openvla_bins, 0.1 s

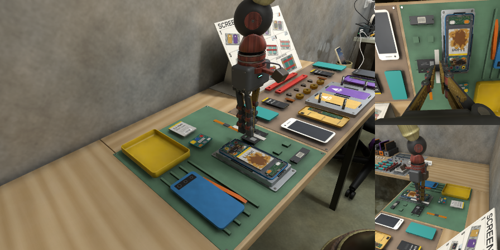R 167 4 691, 9 85 51, -74 40 -54, 11. Camera 437, -9 -85 -52

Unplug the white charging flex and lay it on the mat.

125 120 143 128 128 128 15
